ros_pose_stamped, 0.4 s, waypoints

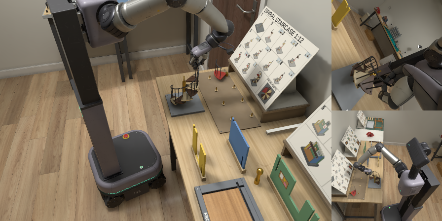R 352 -303 189, -14 18 -97, -98 8 16, 0, tips 14 29 90, 16 44 91, 5 38 53, -9 36 46. Base. Camera -174 -1185 856, 29 69 -67, 90 -43 -5
pose: {position: {x: 0.3519, y: -0.3026, z: 0.1892}, orientation: {x: -0.667, y: 0.736, z: 0.113, w: 0.008}}
gripper: {position: 0.0000}
thumb: {thumb_x: 0.0139, thumb_y: 0.0294, thumb_z: 0.0903}
index: {index_x: 0.0160, index_y: 0.0439, index_z: 0.0915}
middle: {middle_x: 0.0051, middle_y: 0.0379, middle_z: 0.0528}
ring: {ring_x: -0.0089, ring_y: 0.0359, ring_z: 0.0464}
base: {forward: 0.0000, left: 0.0000, turn_left: 0.000}

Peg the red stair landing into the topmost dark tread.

pose: {position: {x: 0.3518, y: -0.3024, z: 0.1893}, orientation: {x: -0.667, y: 0.736, z: 0.114, w: 0.008}}
gripper: {position: 0.0124}
thumb: {thumb_x: 0.0139, thumb_y: 0.0214, thumb_z: 0.0903}
index: {index_x: 0.0138, index_y: 0.0564, index_z: 0.0915}
middle: {middle_x: 0.0051, middle_y: 0.0379, middle_z: 0.0582}
ring: {ring_x: -0.0089, ring_y: 0.0336, ring_z: 0.0539}
base: {forward: -0.0001, left: 0.0000, turn_left: 0.000}
